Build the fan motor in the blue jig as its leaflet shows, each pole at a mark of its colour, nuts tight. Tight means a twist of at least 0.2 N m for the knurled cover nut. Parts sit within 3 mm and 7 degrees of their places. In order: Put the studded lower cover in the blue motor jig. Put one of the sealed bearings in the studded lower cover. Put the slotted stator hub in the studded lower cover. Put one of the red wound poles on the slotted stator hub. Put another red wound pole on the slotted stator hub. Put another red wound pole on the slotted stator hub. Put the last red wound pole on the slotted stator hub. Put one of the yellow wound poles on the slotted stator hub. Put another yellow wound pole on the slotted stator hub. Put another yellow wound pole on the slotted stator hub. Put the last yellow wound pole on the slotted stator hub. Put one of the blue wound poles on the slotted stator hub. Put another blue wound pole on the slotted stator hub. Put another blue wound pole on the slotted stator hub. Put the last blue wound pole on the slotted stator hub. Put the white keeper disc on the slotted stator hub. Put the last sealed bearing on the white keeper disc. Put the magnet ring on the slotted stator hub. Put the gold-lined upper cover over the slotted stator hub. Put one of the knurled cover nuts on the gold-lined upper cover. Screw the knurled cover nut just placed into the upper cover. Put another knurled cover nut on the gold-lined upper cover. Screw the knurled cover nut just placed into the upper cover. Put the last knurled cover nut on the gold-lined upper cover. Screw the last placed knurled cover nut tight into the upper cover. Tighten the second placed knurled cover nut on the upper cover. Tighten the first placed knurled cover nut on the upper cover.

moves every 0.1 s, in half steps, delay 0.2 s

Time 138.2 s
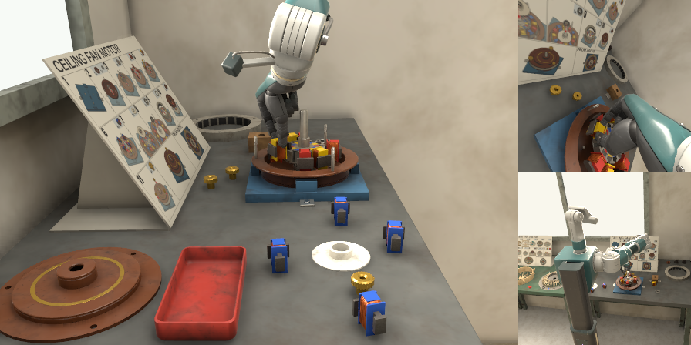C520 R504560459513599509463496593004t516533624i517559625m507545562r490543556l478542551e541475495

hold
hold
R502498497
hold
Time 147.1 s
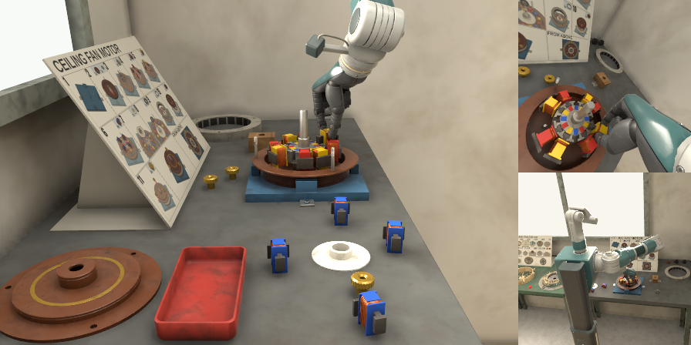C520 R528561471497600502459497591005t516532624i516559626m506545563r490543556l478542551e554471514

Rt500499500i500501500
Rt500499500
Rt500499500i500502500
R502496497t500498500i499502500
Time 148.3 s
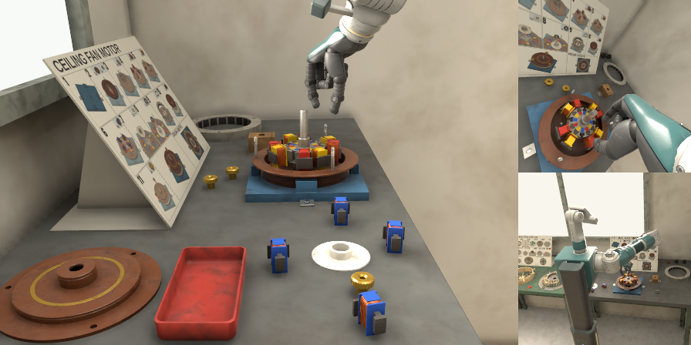C520 R525545460498600502446497584021t515522624i515572625m506544570r490541563l478540557e552462511

R468534396498460499500m500500502e449512424
R465538388498456499500m500500502l501500501
R467540384500454500500m500500502
R467540384500454500500
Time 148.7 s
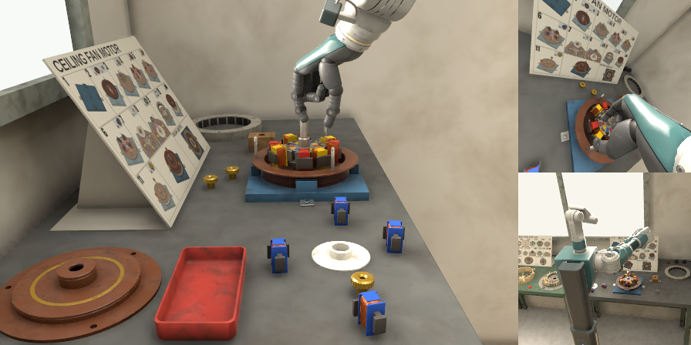C520 R518549441498600501426498567021t515522624i515572625m506543573r490541566l478539559e542463498

R466540386498456499500
R466540386498456499500
R465540385498454499500e486550436
R466540386500454500500e490552437
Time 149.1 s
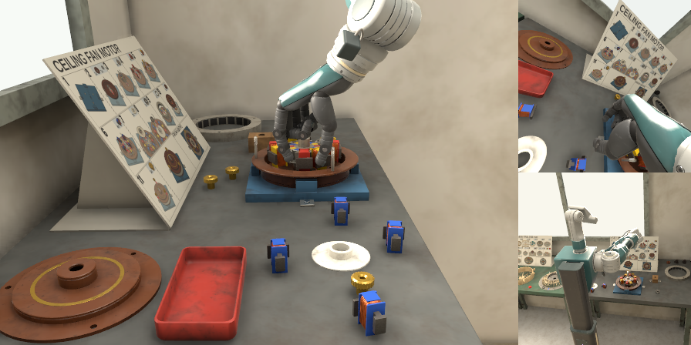C520 R510558414499600500407499536021t515522624i515572625m506543574r490541566l479539559e533469477

R468538392500456500500
R470532400499460502500
R477526424497470501500
R485518450497480501500
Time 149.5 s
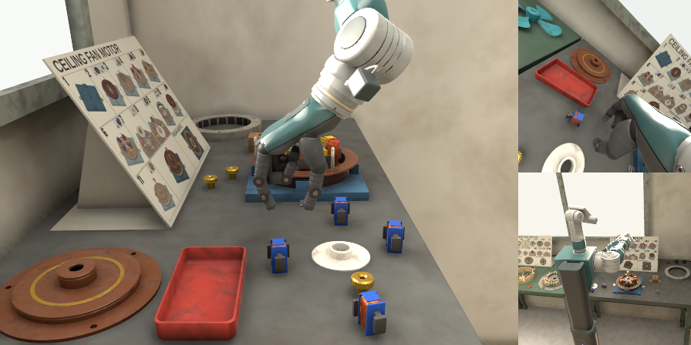C520 R503566392500600501400500506021t515522624i515572625m506543574r490541566l479539559e531477462

R492508477
hold
R502500501500500500500
R502500501
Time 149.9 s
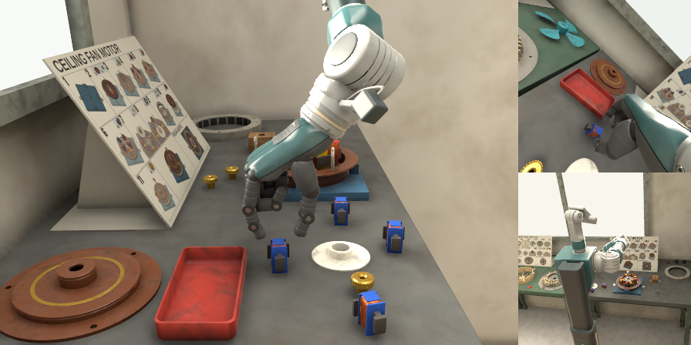C520 R501568385500600500400500497021t515522624i515572625m506543574r490541566l479539559e531479458

hold
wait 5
R500512500t500505500i500495500
R498522499
R499526497t500505500i500495500
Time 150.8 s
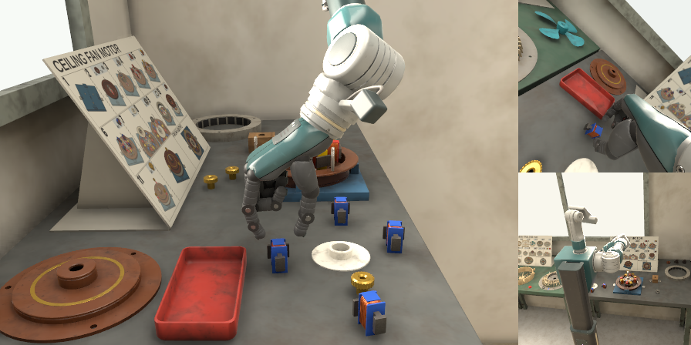C520 R500569385500600500400500497020t515523625i515571625m506543574r490541566l479539559e532479458

R501522498t500505500i500494500
R503514499
Rt499504500i500494500
Rt500504500i501494500
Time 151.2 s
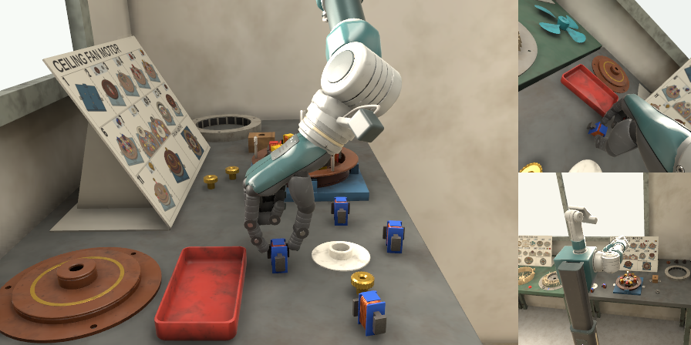C520 R500574385500600500400500497010t515529625i515564626m506543574r490541566l479539559e532483457

Rt500505500i501494500
Rt500505498i501494498
Rt501516495i502484494m500500498r500500498l500500498
Rt503526489i505475488m500500497r500500497
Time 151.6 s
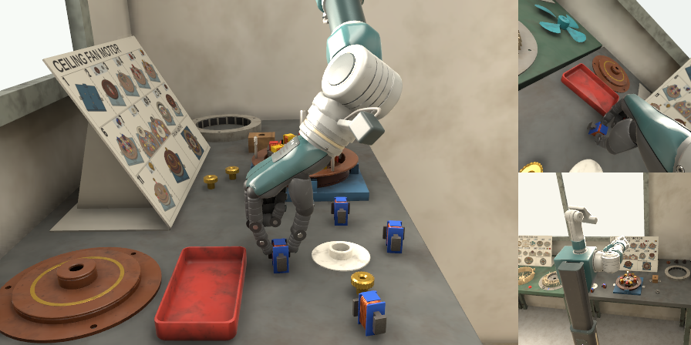C520 R500574385500600500400500497006t515531625i516560626m506543574r490541566l479539559e532483457

R502496501t504530488i506472487l501500497
R505484515499504502500m500500497r500500497
R510468531501508503500m500500497r500500497l501501498
R520458562500512504500m500500497l500500498
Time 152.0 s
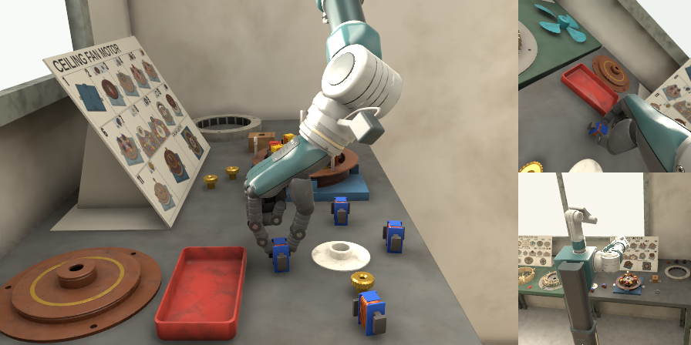C520 R500573386500600500400500498004t515532624i516559625m507544571r490541563l479539556e532482458

R527452589501518505500m500500497r500500497l500500498
R532450608501522505500
R533448611500522507500m500500497r500501497l500501498
R535448612500522507500
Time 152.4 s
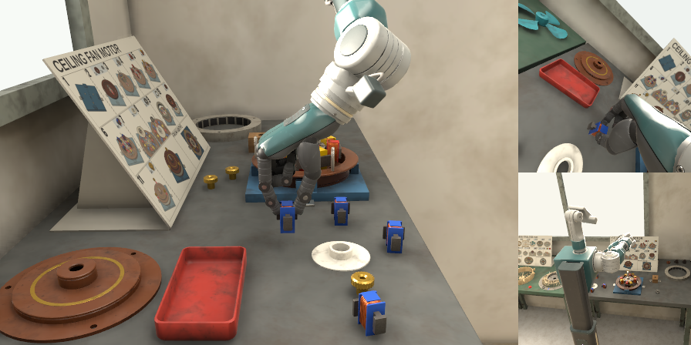C520 R505563403496600500401496510004t515533624i516559625m507544567r490540559l479539554e533475473

R535446612503524506500m500500497r500501498l500501498
R535448612504524505500
R535448612503524506500
R535448612503524506500m500501498r499501499l500501499
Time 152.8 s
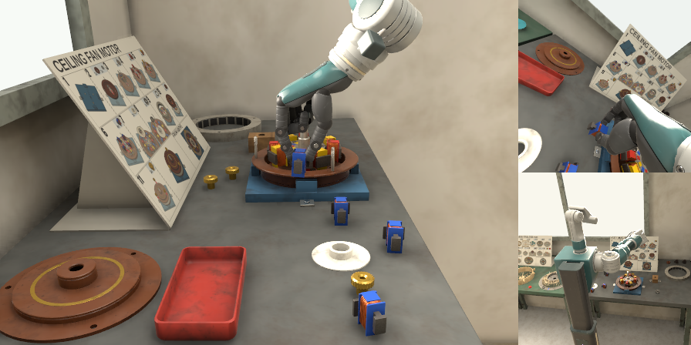C520 R512552427491600502404491526004t515533624i516559625m507544564r490541557l478541552e539467492

R533446611503524506500
R532448608504522505500
R533452607506522506500
R531472599506522506500
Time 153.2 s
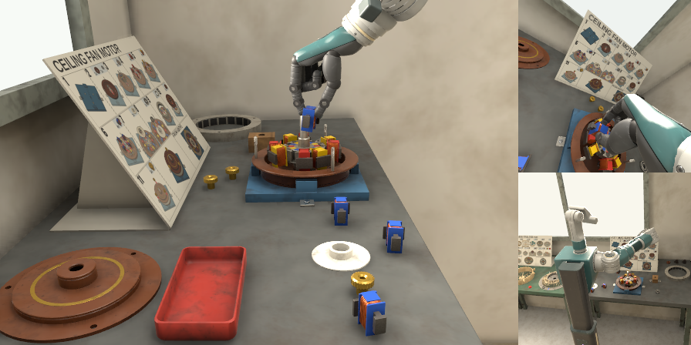C520 R518541451487599505410486541005t515533624i516559625m507545563r490542556l478542551e552460511

R528498588504520505500e577516567
R521530568502514504500e560536548
R516554548503510502500e536544530
R512566532503508502500
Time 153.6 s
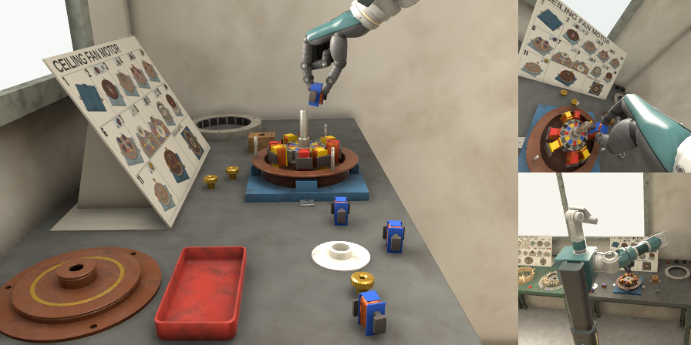C520 R524540470484598509417482553005t515533624i516559625m507545563r490542556l478542551e567462525

R509564524e517548510
R506552513e507530504
R504536505500502500500e484500491
R502524497e472488481
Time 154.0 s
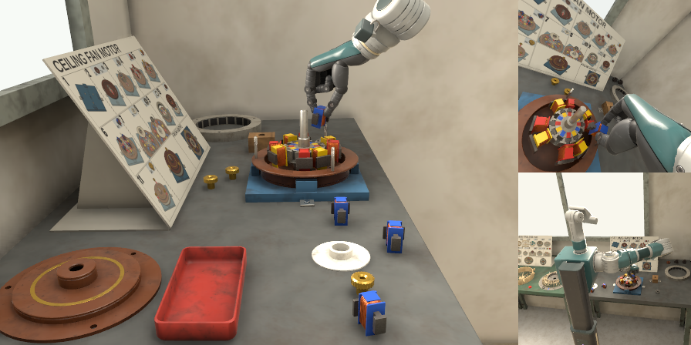C520 R525554476484598511419480555005t515533624i516559625m507545563r490542556l478542551e569471527

R502516497e477484484
R503510499e489492491
R503504499e492494493
hold
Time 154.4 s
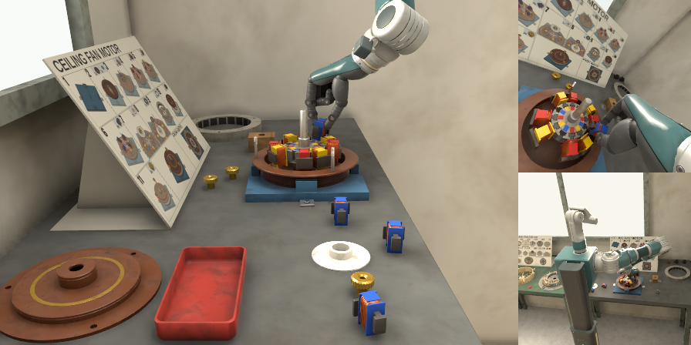C520 R525558476484598511420480556005t515533624i516559625m507545563r490542556l478542551e564468523

hold
hold
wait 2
R499500497501500503500
R496502495500502504500e491498492
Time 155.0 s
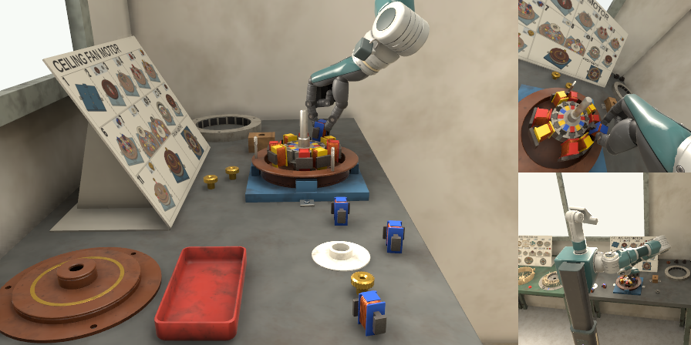C520 R525558476484598511420480556005t515533624i516559625m507545563r490542556l478542551e563468522

R495504493500504504500e481496485
R497502494
R500504496
R501502498
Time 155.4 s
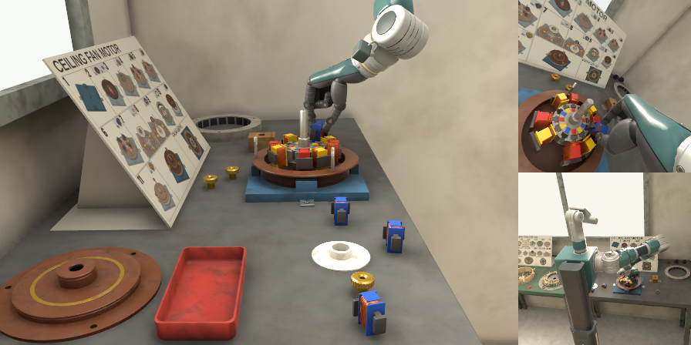C520 R524559475482598512421478557005t515533624i516559625m507545563r490542556l478542551e560468520

R504504498
Re496498495
R502504497
R497502501493500492500e517494514
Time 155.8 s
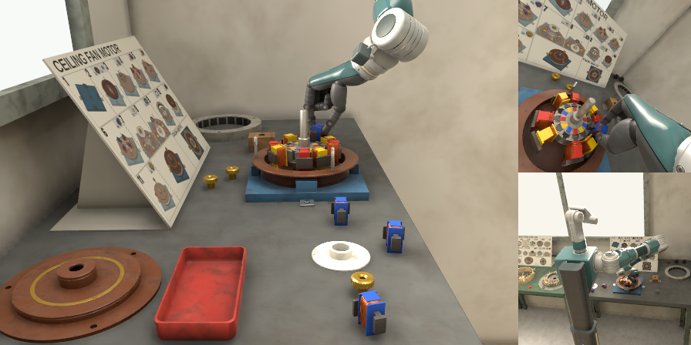C520 R524560475482598512421478557005t515533624i516559625m507545563r490542556l478542551e560468520

R494504503486498480500e543494534
R491502504483496477500e548496537
R494502503486496480500e540502530
R495500501
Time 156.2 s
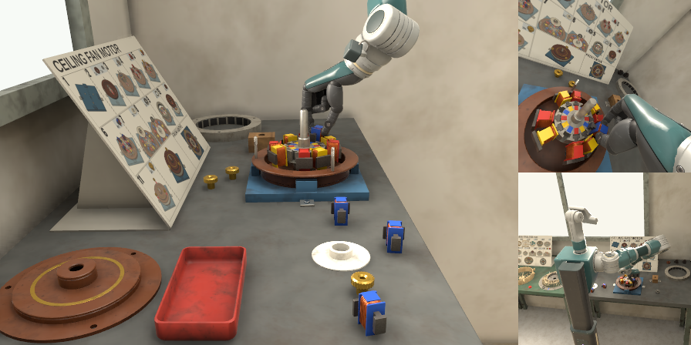C520 R524561476491599505419489558004t515533624i516559625m507545563r490542556l478542551e563467522

R498498499498500496500t505529487r500501499
hold
hold
hold
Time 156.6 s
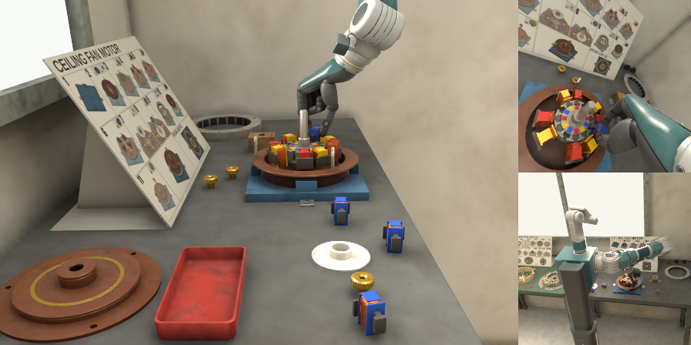C520 R523561476498600500418498557004t515533624i516559625m507545563r490543556l478542551e568467526

R501500498t502515495i502485495
Rt499500500i500499500e515514511
Rt500499500i500501500
Rt501499500i500501500e514516508
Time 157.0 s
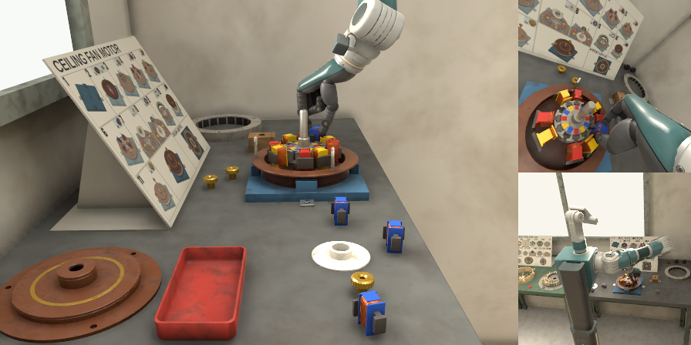C520 R523561476498600500418498557006t515532624i515560626m507545563r490543556l478542551e569468526

Rt501499500i500502500
R502496497t501498500i500503500e514514508
R502478489500498500500t500491500i499510499m500499504r500498504l500499503e517510510
R503456479500496500500t500489500i499512499r500499504
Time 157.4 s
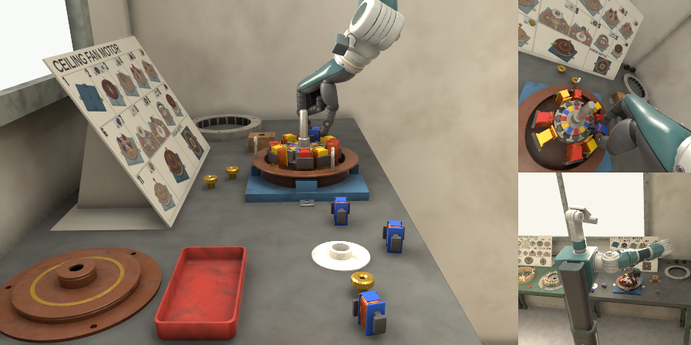C520 R523561476498600500418498557008t515531624i515562626m507545563r490543556l478542551e570470527

R501432462500492500500t500492500i500508500m500499508r500498507l501498506
R500422447500490500500t500498500i500502500m499499507
R502432441500490500500m499500506r500500504l500500503
R503454435500488500500i500499500m500500504r500500502l500500502
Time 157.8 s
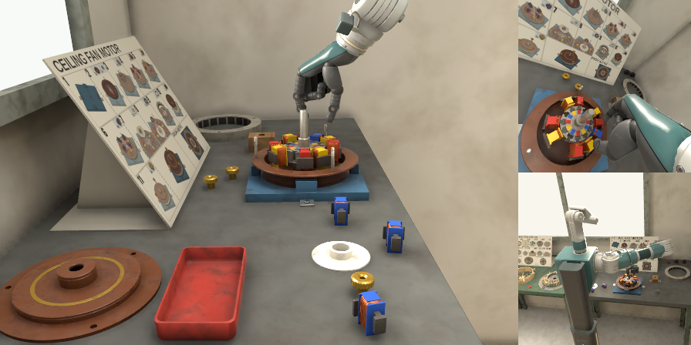C520 R523549469498600500415498553022t515521624i515573625m507543570r490541562l479540556e570468527

R501486418500484500500r500500502l500500502
R503510395500480500500e417508432
R503526379501478498500r500500502
R501530374501476498500
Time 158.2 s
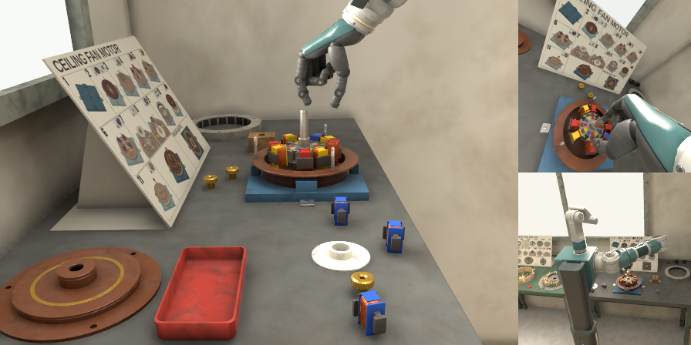C520 R523544453498600500410498543021t515522624i515572625m507543574r490541565l478539559e558467518

R502532372500476500500
R501530374500476500500
R504530373498476499500
R502530372498476499500
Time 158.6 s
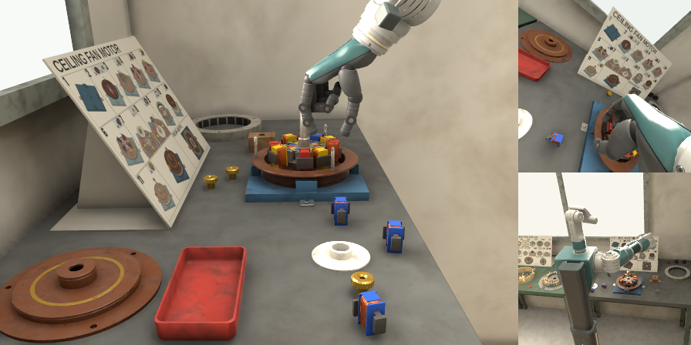C520 R523551426499600500404499527021t515522624i515572625m507543574r490541566l478540559e541473496

R502530372500476500500
R501530374500476500500
R501530374499476502500
R501530374499476502500
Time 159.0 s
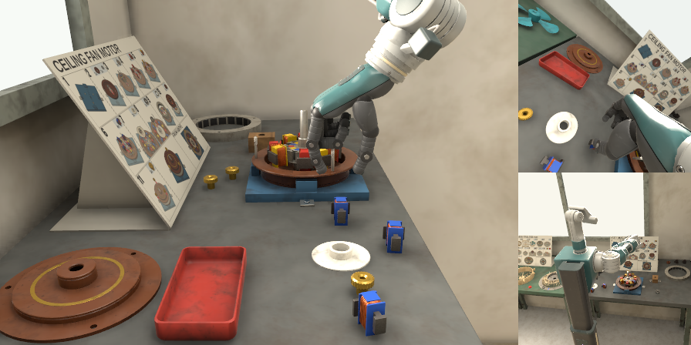C520 R523557403500600501401499512021t515522624i515572625m507543574r490541566l478540559e535479479

R502528372500476500500
R502528372498476499500e511552412
R503528379497476501500e525580429
R502528393499478502500e534590441
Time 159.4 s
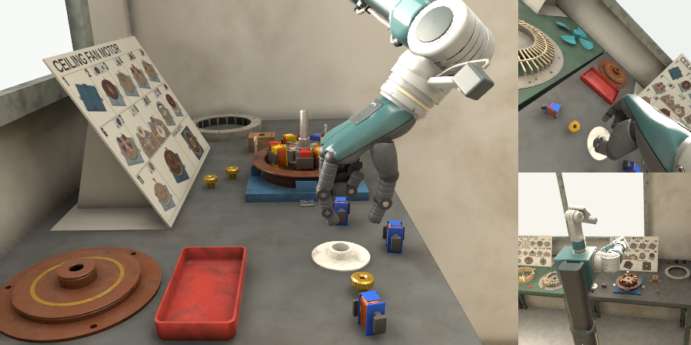C520 R523563376500600501400500495021t515522624i515572625m507543574r490541566l478540559e532484456

R501520418499484502500e532572452
R501512445500490500500e527550469
R501506475e514526487
R500502493499498502500
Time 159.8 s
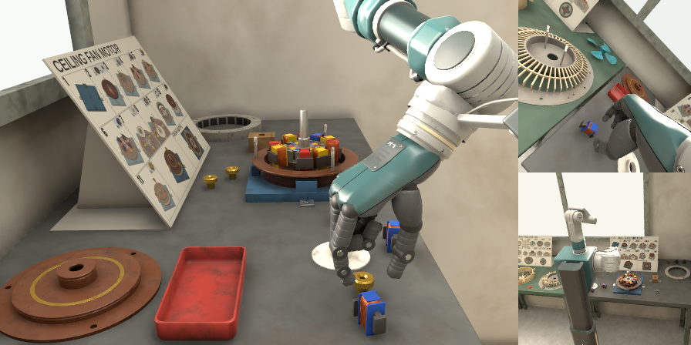C520 R523568355500600501402500481021t515522624i515572625m507543574r490541566l478540559e539502441

hold
R501500503
hold
hold
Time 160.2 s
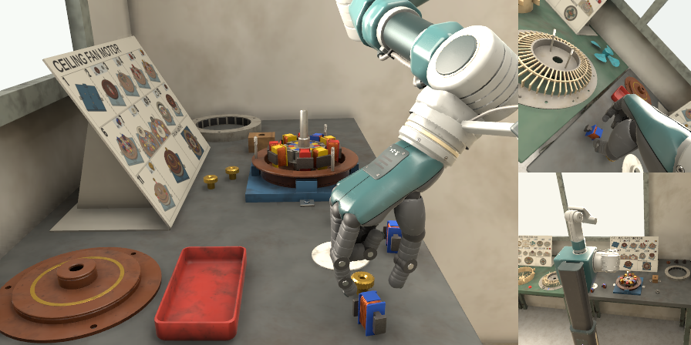C520 R523568354500600500402500480021t515522624i515572625m507543574r490541566l478540559e540503440

hold
R502500501
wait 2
R503512502t500503500i500498500e507514504
R503522502t500505500i500495500e513526505
R503526502e516530505
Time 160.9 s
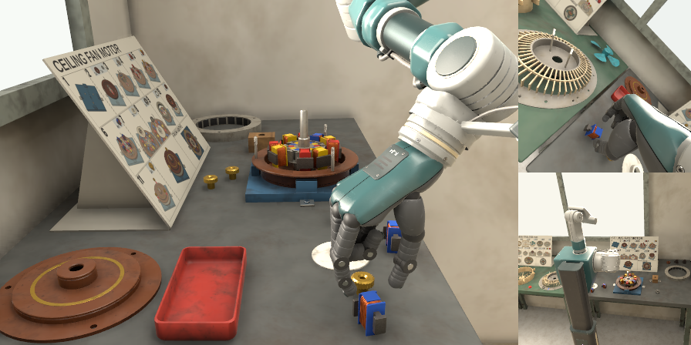C520 R523569354500600500402500480021t515522624i515572625m507543574r490541566l478540559e540503440

R503522499t500504500i500495500e514526504
R501514498t500504500i500495500e512522503
Rt500504500i500495500e510518503
Rt500504500i500495500
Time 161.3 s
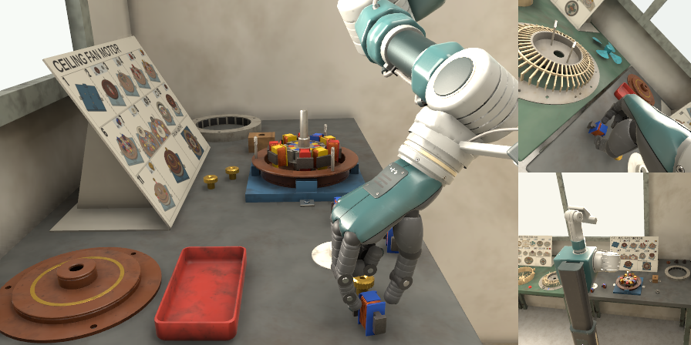C520 R523574354500600500402500480012t515528624i515566625m507543574r490541566l478540559e543510441

Rt500504500i501495500e509516505
Rt500504500i501495500
Rt500504499i501495499e511520504
Rt501515495i502485494m500500498r500500498l501500499
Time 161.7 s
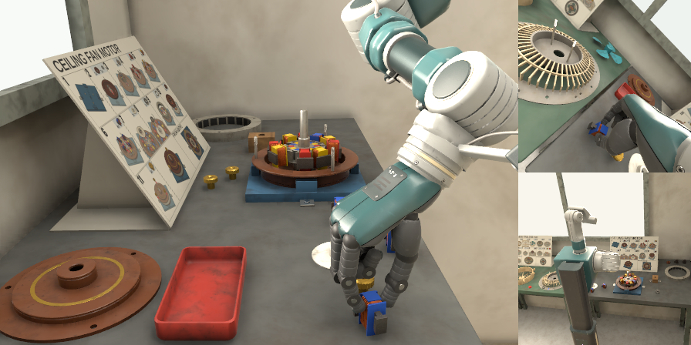C520 R523574354500600500402500480006t515531625i516561626m507543574r490541566l478540559e545513442

R503498502500502500500t503525490i504475489m500500497r500500497l501500497e510516506
R502482513500510500500t503529488i505473487m500500497e506510510
R504468530499520502500i505472487m500500497r500500497
R503458555500536504500t504528488m500500497r500500497l501500498e491492525
